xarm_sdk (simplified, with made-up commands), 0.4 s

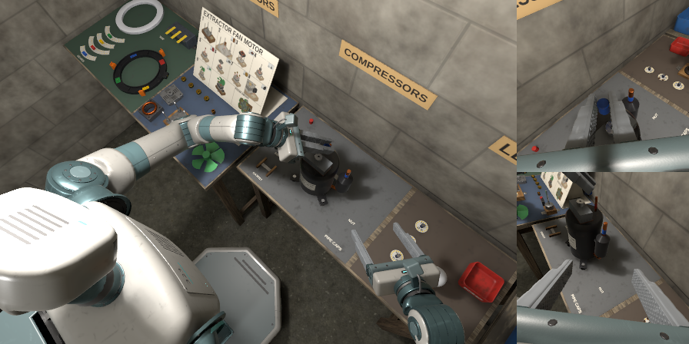R 507 -266 286, 47 64 -61, 80 -59 0, 96. L 614 -18 291, 63 -50 -59, -62 -78 0, 19. Base. Camera 236 -220 1068, 22 34 -91, 70 -70 -10
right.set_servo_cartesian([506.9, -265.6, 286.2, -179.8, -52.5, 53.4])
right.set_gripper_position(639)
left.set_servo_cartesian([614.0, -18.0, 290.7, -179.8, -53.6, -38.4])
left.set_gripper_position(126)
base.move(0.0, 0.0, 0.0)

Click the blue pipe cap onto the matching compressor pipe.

right.set_servo_cartesian([506.9, -265.4, 286.3, -179.9, -52.5, 53.5])
left.set_servo_cartesian([609.7, -87.8, 286.3, -180.6, -53.8, -39.6])
left.set_gripper_position(3)
base.move(0.1, 0.0, 0.0)
